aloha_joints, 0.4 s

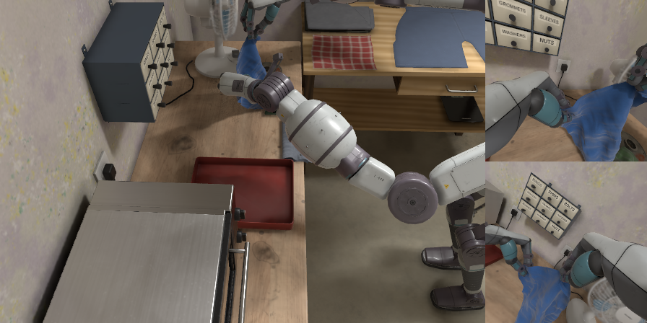R joints 94 43 -49 99 43 -69 34, 897 -200 1130, 33 5 -94, 92 18 34, 0, tips 21 51 153, 30 63 155, 5 59 154. L joints 80 14 -38 77 51 -53 46, 942 -93 1004, 4 -73 -68, -99 4 -10, 0, tips 20 -47 154, 31 -62 155, 6 -60 155. Torso joints 437. Base. Camera 791 1004 1855, 9 -67 -74, -100 -9 -4
[1.402, 0.248, -0.664, 1.345, 0.893, -0.918, 0.799, 0.00, 0.020, -0.047, 0.154, 0.031, -0.062, 0.155, 0.006, -0.060, 0.155, 1.637, 0.750, -0.847, 1.730, 0.757, -1.203, 0.589, 0.00, 0.021, 0.051, 0.153, 0.030, 0.063, 0.155, 0.005, 0.059, 0.154, 0.437, 0.000, 0.000, 0.000]

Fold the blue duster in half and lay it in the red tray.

[1.465, 0.304, -0.723, 1.446, 0.791, -1.048, 0.798, 0.00, 0.024, -0.072, 0.145, 0.029, -0.046, 0.148, 0.007, -0.053, 0.151, 1.636, 0.750, -0.847, 1.730, 0.757, -1.202, 0.590, 0.00, 0.024, 0.073, 0.145, 0.029, 0.049, 0.149, 0.006, 0.053, 0.150, 0.437, 0.000, 0.000, 0.000]
